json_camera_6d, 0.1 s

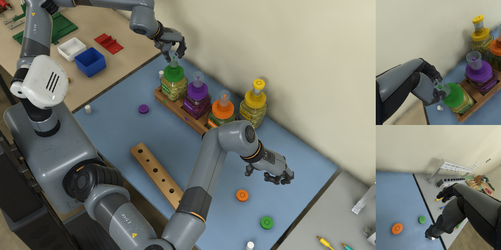R 225 144 1084, -2 60 80, 99 13 -8, 85, tips 17 -4 124, 28 97 125, 6 98 124, -13 40 66. L -51 -252 1376, 0 60 80, -81 47 -35, 26, tips 17 -25 123, 25 -67 124, 6 -67 124, -14 -43 57. Base. Camera 1207, 1 -59 -81
{"right": {"position": [0.225, 0.144, 1.084], "rotation": [0.152, -0.787, 0.598, 0.988, 0.134, -0.075], "gripper": 0.085, "thumb": [0.017, -0.004, 0.124], "index": [0.028, 0.097, 0.125], "middle": [0.006, 0.098, 0.124], "ring": [-0.013, 0.040, 0.066]}, "left": {"position": [-0.051, -0.252, 1.376], "rotation": [0.589, 0.646, -0.485, -0.808, 0.472, -0.352], "gripper": 0.026, "thumb": [0.017, -0.025, 0.123], "index": [0.025, -0.067, 0.124], "middle": [0.006, -0.067, 0.124], "ring": [-0.014, -0.043, 0.057]}, "base": [0.000, 0.000, 0.000]}

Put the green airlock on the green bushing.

{"right": {"position": [0.226, 0.144, 1.084], "rotation": [0.152, -0.787, 0.598, 0.988, 0.134, -0.075], "gripper": 0.085, "thumb": [0.017, -0.004, 0.124], "index": [0.028, 0.097, 0.125], "middle": [0.006, 0.098, 0.124], "ring": [-0.013, 0.040, 0.066]}, "left": {"position": [-0.051, -0.249, 1.380], "rotation": [0.589, 0.646, -0.485, -0.808, 0.472, -0.351], "gripper": 0.012, "thumb": [0.023, -0.067, 0.103], "index": [0.023, -0.044, 0.116], "middle": [0.006, -0.045, 0.114], "ring": [-0.013, -0.042, 0.057]}, "base": [0.000, 0.000, 0.000]}
